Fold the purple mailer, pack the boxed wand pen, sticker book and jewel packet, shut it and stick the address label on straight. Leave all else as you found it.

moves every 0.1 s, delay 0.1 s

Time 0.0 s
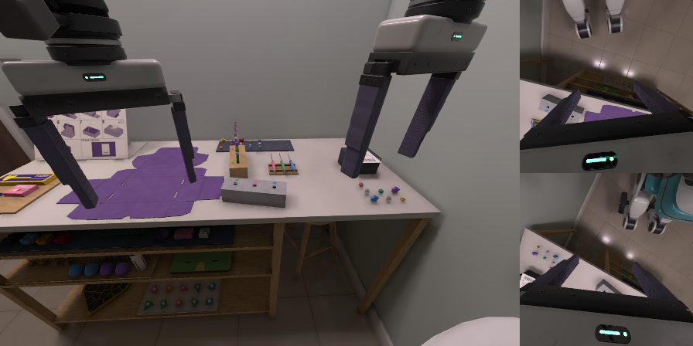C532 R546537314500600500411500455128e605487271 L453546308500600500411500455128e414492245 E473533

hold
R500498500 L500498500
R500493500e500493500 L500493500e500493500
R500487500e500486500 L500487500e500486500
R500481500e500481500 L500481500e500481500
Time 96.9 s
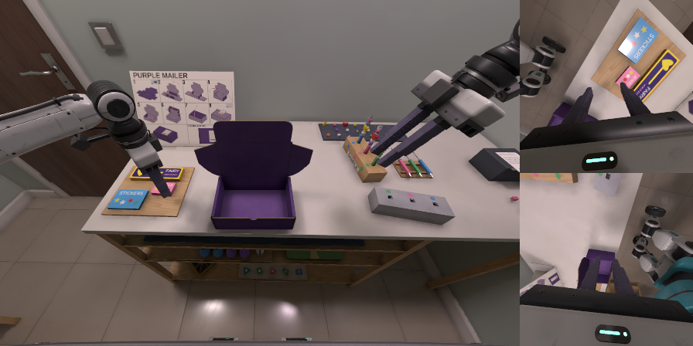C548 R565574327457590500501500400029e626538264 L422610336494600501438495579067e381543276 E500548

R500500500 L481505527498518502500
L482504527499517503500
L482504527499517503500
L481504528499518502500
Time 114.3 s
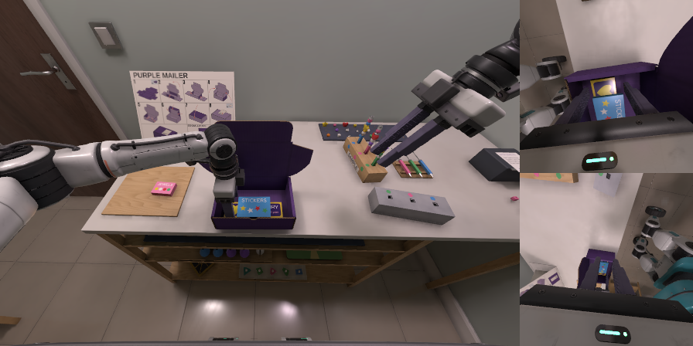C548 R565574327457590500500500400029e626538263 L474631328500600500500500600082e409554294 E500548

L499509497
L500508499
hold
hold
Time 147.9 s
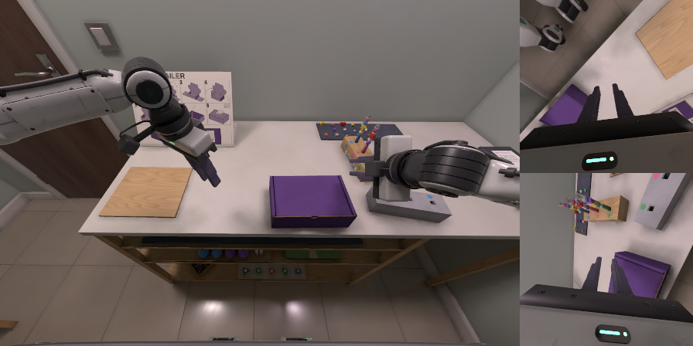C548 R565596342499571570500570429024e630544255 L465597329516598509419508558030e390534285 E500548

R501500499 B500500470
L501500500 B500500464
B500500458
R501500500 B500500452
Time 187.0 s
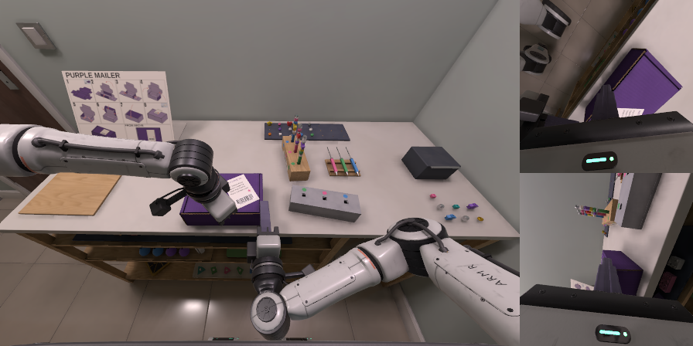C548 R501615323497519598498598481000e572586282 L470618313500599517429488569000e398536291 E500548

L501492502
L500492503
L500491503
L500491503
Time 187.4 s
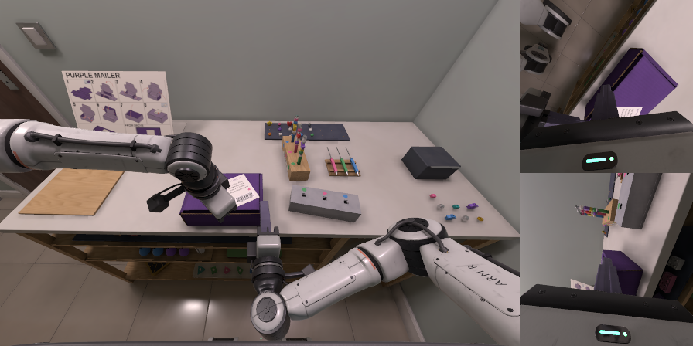C548 R501615323497519598498598481000e572586282 L471615314500599517429488569000e398535291 E500548

L500492502
L500495502
hold
hold
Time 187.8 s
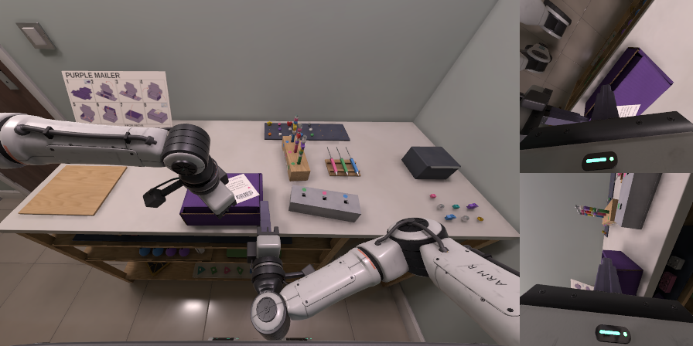C548 R501615323497519598498598481000e572586282 L471612314500599517429488569000e398534291 E500548

hold
L500501502
L500500503
L500499503
L500497503
L500495503
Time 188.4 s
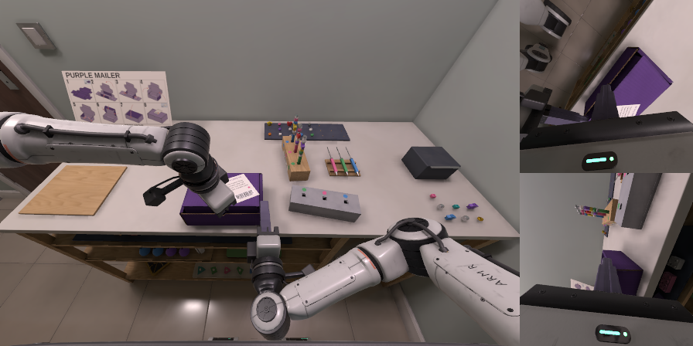C548 R501615324497519598498598481000e572586282 L471612314500599517429488569000e398533291 E500548

L500495503
L500497503
L500499502
L500498498
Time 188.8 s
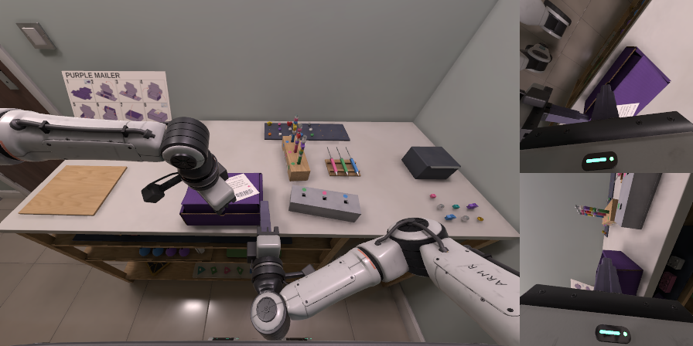C548 R501615323497519598498598481000e572586282 L471610315500599517429488569000e398533291 E500548

R501507500 L500495495
R503500500 L500487496
R505492501497499499500 L499480500500499500540
R505488502497492499500 L495486506498493498540
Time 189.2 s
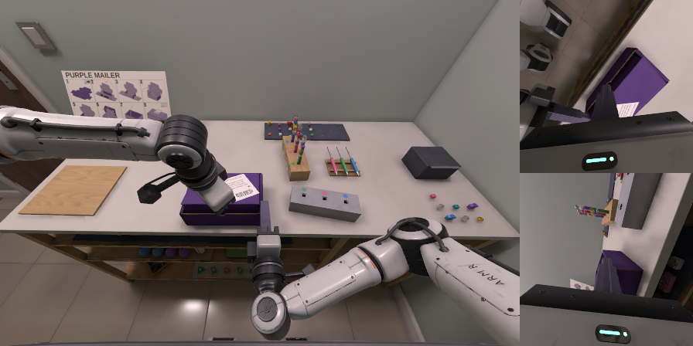C548 R502614323497520598499598480000e574585282 L471606313500598518428488569000e397530290 E500548

R503487503497485499500 L492495511497487496540
R502489504497482498500 L490501514496484495540e491501494
R501490504498481498500 L490502514496484495540
R501490503498481499500 L489501514497484495540
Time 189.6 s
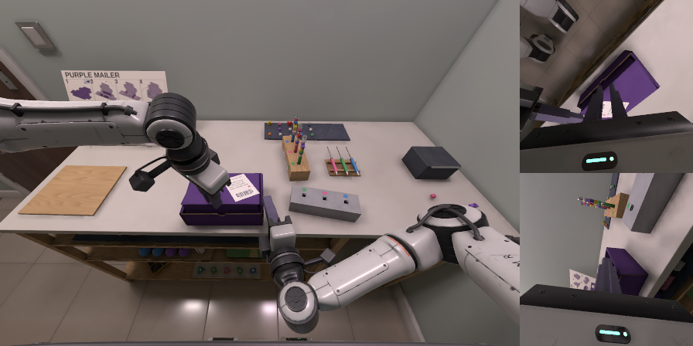C548 R503609325476525594506597476000e590572285 L467603318503599513416495554038e393530287 E500548

R501492503497481499500 L489501513497484495540
R500495503497481498500e535460495 L489501514496484495540
R499497502497481497540 L489502514496484495529
R499499502496482497500 L489502514497483495500
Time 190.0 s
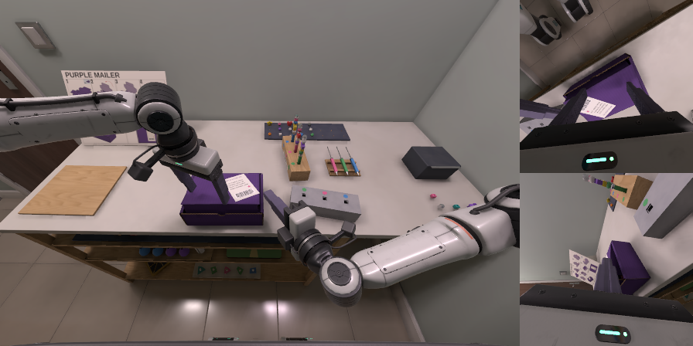C548 R503606326452529583515596476000e605556283 L462604324508599509405504532114e389532285 E500548

R498500502496482497500 L490502514497483495500
R498501502496481497500 L490503515497484495500
R498500503496481498500e514473491 L490506516497485495500
R498501502497481498500e509477494 L492514519497489497500
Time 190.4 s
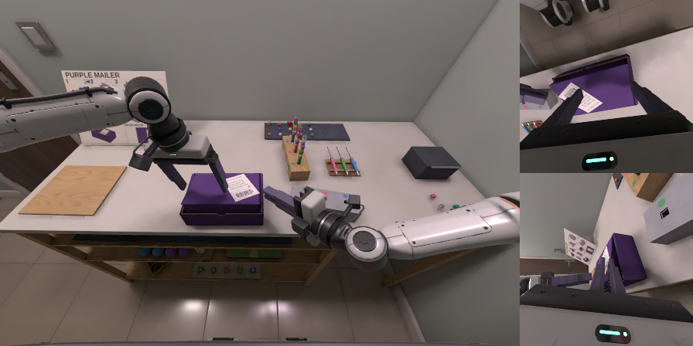C548 R502606327433535565526594476030e614544278 L458605330513599506401513508115e387535283 E500548

R498501501497481498500 L495521521499495498500
R498501501497481498500e508498491 L499518514500498499500
R496500500498481498500 L500509504
R497502499499484498500 L500503500
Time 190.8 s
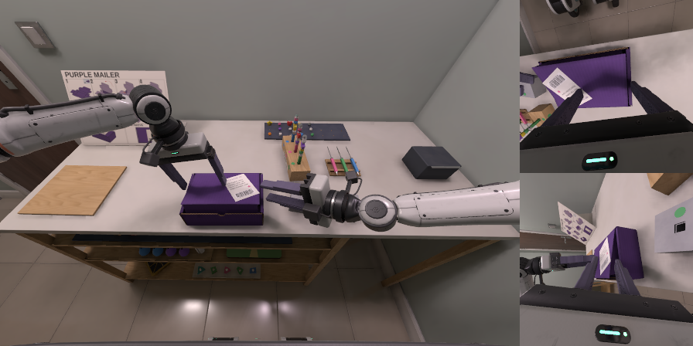C548 R501606328419539543535592481040e617543274 L456612337516599505401516499115e389538284 E500548

R500504500499487499500e506545480 L500501500
R500503501499489499500e501539485
R499502501500487500500
R496500500500484501500
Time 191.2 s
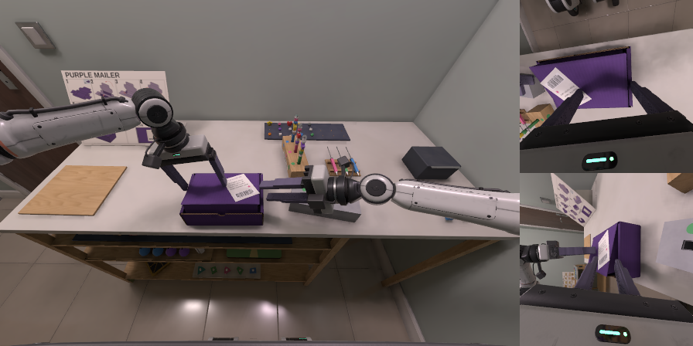C548 R501607328413542525540591487040e618559269 L456612337516599506401516499115e389538284 E500548

R495500500500482501500e483525507
R496501500500481501500e478525511
R495504499500486500500e479520510
R491505499500494500500e486513506
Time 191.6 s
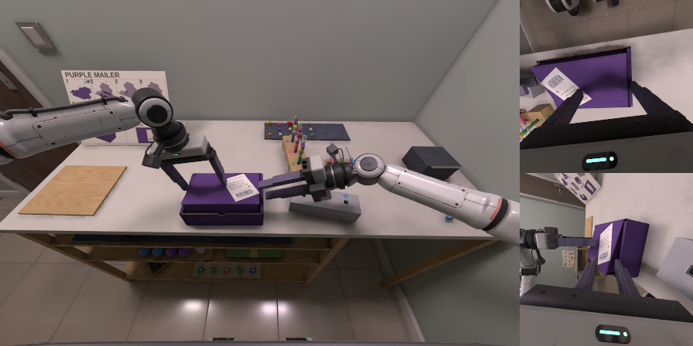C548 R500607328409541502541591498040e610569272 L456612337516599506401516499115e389538284 E500548

R491505499e492508503
R494504500500500500500
hold
hold
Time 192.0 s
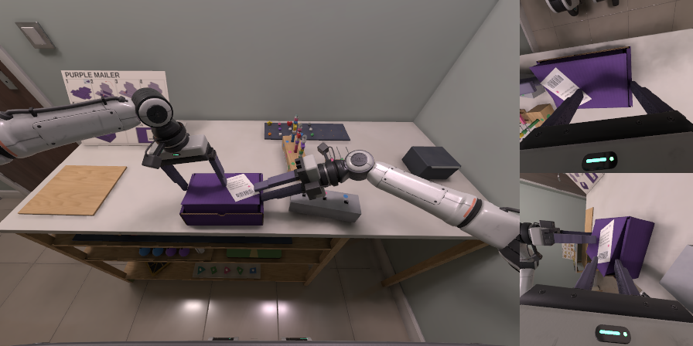C548 R496609328409541499541591499040e607571273 L456612337516599506401516499115e389538284 E500548

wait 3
L500500499
hold
hold
R500499500499500500500
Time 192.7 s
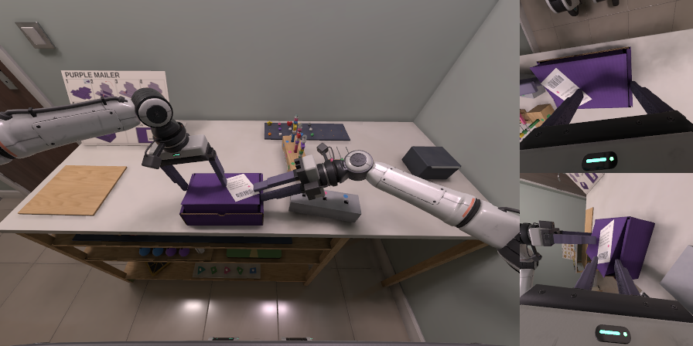C548 R496609328409541499541591499040e607571273 L456612337516599506401516499115e389538284 E500548

R500497502494500500500 L500502500
R500496503488500500500 L500505499500500499500
R499497504485500500500 L500507499
R498498504486500500500 L500507500
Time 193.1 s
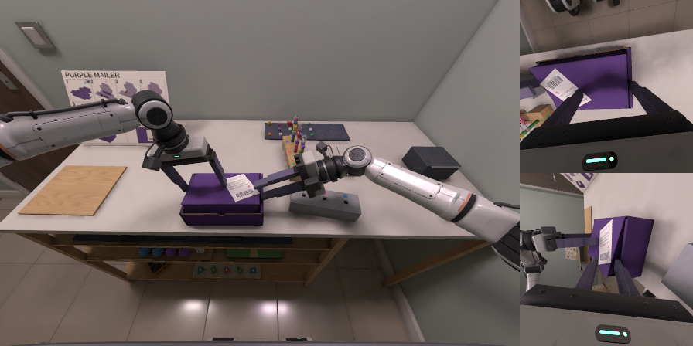C548 R496608329409540493541590485040e605571276 L456614337516598506401517499115e388539284 E500548

R498499502491500500500
R497501501
R497501501
R497500501 L501503500
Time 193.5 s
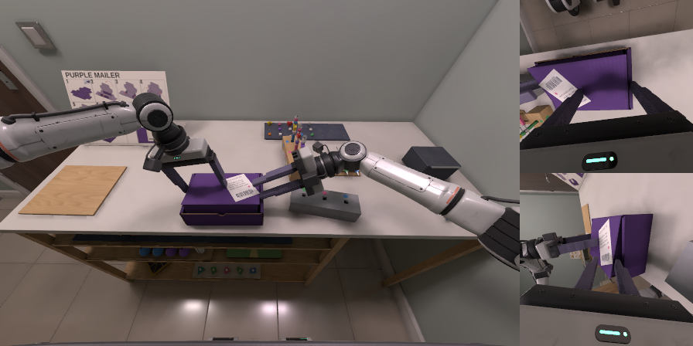C548 R495608330409540490541589478040e602571278 L456614337516599506401516499115e388539284 E500548

hold
hold
hold
hold
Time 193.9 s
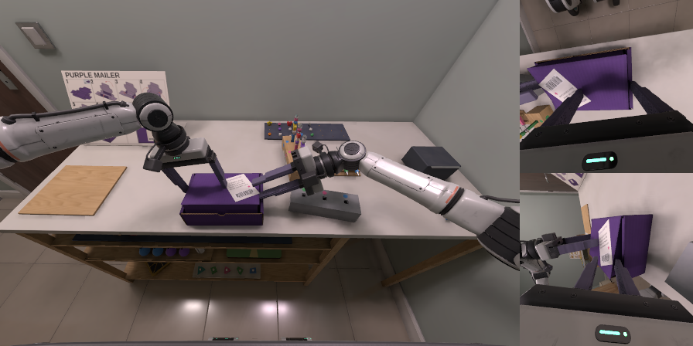C548 R495608330409540490542588478041e602571278 L456614337516599506401516499115e388539284 E500548

R498498500
R497497501
R497496501
R497495501
R498496501
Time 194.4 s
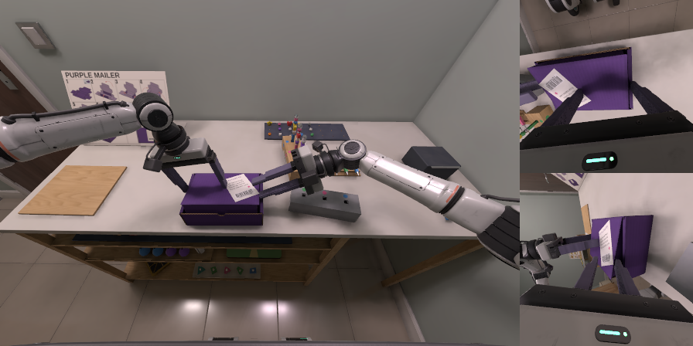C548 R495607330409540490542588478041e602570279 L456614337516599506401516499115e388539284 E500548

R498496501
R498496501
R498496501 L500503500
R499497501
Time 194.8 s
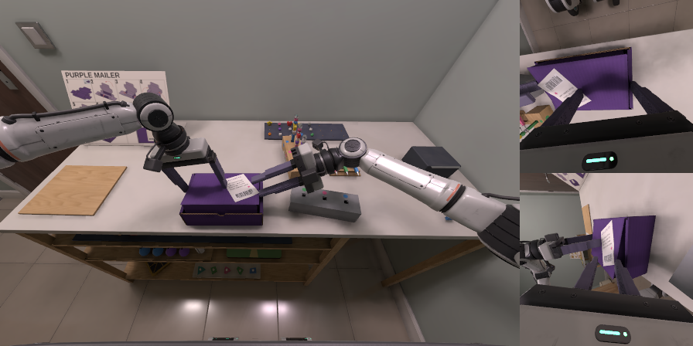C548 R495606331409540490542588478041e602570279 L456614337516599506401516499115e389539284 E500548

hold
R499499500
hold
L500503500500500499500
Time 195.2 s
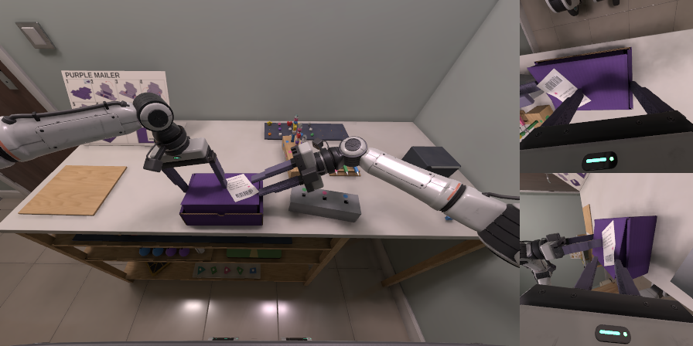C548 R495605331409540490541589479041e602570279 L456614337516599506401516499115e389539284 E500548

R498499501
R498497501
R497496501e500495503
R496496501500501500500
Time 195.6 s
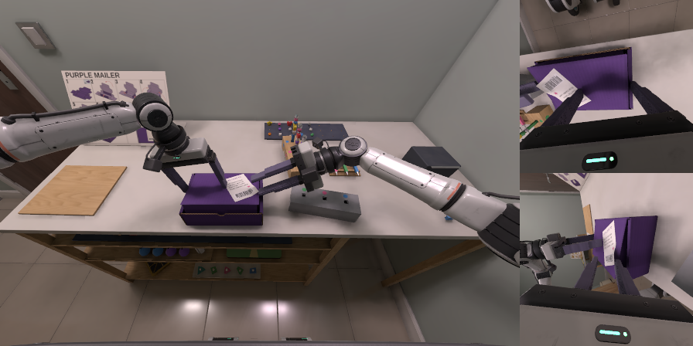C548 R494604331409540490541588478041e602569279 L456614337516598506401516499115e388539284 E500548

R495497501500504500500
R494499500500506501500
R492501500500510500500
R491502500500513499500
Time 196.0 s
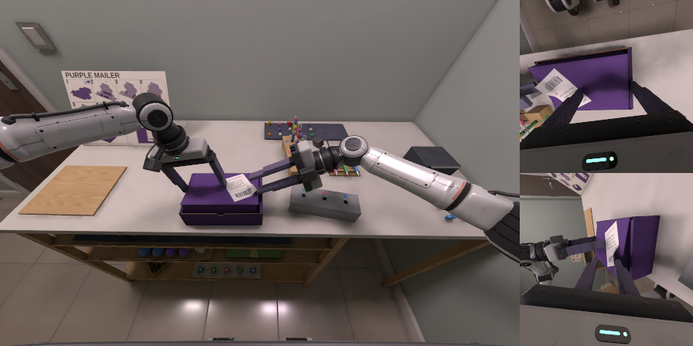C548 R493603331408540496540589476040e605568278 L456614337516599506401516499115e388539284 E500548

R491501500500514499500
R494501501500513500500
R497500501501508500500
hold
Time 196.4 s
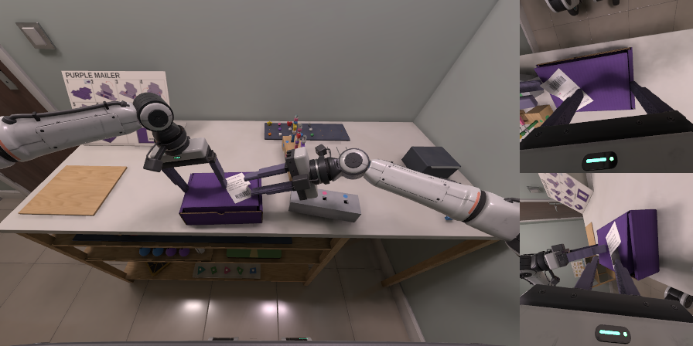C548 R490603331410541513535588469040e609566275 L456614337516599506401516499114e389539284 E500548

R500500501500501500500
hold
hold
R499501501502496497500
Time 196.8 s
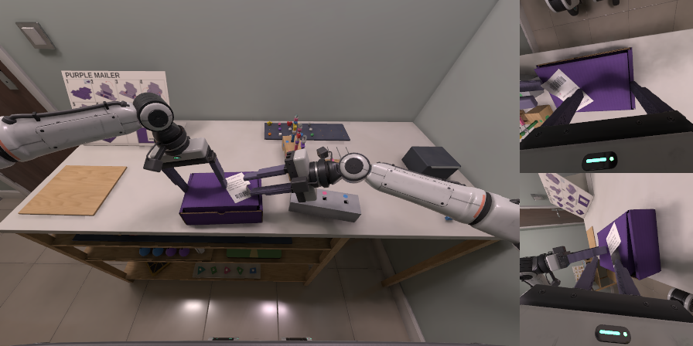C548 R490603331410541515535588469040e609566275 L456614337516599506401516499114e389539284 E500548

R499502501504492495500
R500502502505491494500
R500503502505491494500e492493511
R499504503503490492500
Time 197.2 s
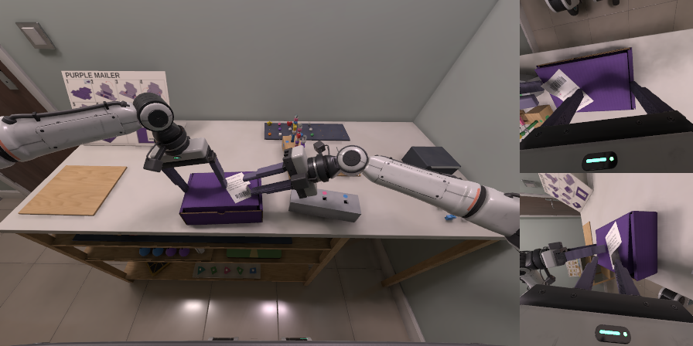C548 R490603331412547507544587478040e606564279 L456614337516599506401516499114e389539284 E500548

R498505503500488491500
R498505502499486490500
R498504502500486489497
R498504502501486489500
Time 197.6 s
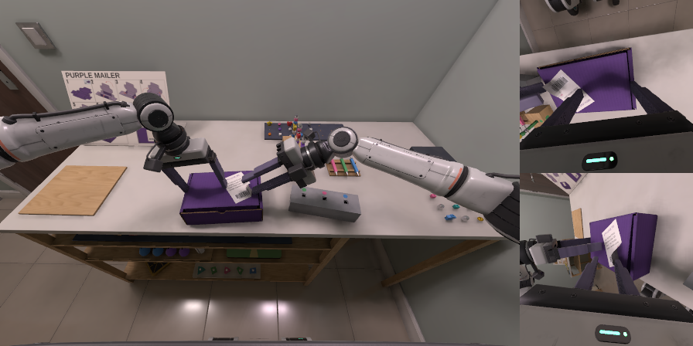C548 R489605332419558491559580488040e597560287 L456614337516599506401516499114e389539284 E500548

R497504501501486489493
R497505501501486489500
R498504501502486490497
R499504500503487490500e474485514
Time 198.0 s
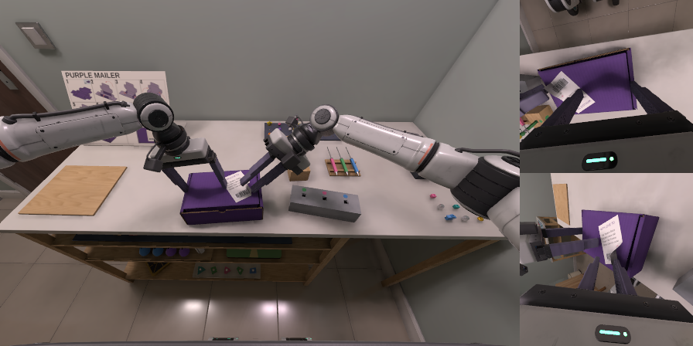C548 R488607332433570476571570503030e585555295 L456614337516599506401516499114e389539284 E500548

R499504499504487490496e475484512 Le499498499
R499504499505486490500
R500504499505486490497
R500504498505486490500
